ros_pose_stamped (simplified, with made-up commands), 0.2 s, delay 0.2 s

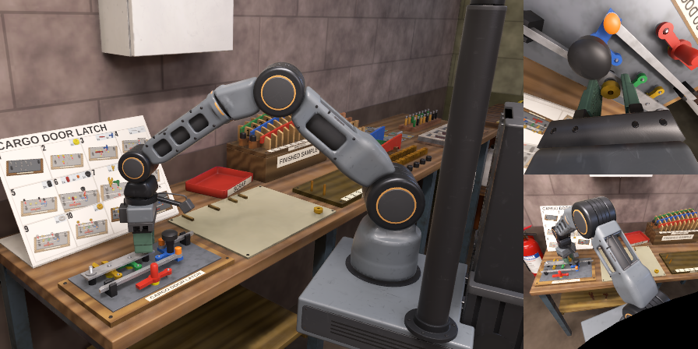R 558 176 54, -2 0 -100, -54 84 1, 33. Base. Camera -83 941 562, 40 -86 -33, -90 -43 3
pose: {position: {x: 0.5578, y: 0.1761, z: 0.0543}, orientation: {x: 0.282, y: -0.959, z: -0.002, w: 0.008}}
gripper: {position: 0.0328}
base: {forward: 0.0000, left: 0.0000, turn_left: 0.000}

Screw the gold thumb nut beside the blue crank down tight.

pose: {position: {x: 0.5581, y: 0.1754, z: 0.0548}, orientation: {x: 0.637, y: -0.771, z: -0.003, w: 0.009}}
